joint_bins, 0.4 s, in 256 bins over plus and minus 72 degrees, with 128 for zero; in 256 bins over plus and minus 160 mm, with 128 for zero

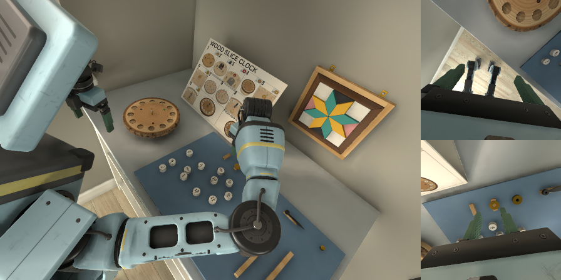R joints 137 66 -87 88 -86 102 -130, 543 -455 68, 0 1 -100, -46 -89 -1, 40. L joints 148 10 -76 107 -66 100 -78, 370 -18 161, 0 0 -100, 0 -100 0, 110. Torso joints 226. Base. Camera 62 -487 624, 66 20 -73, 41 -91 12

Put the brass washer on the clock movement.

125 130 127 129 126 124 126 94 128 128 128 128 128 128 128 255 128 128 128 128
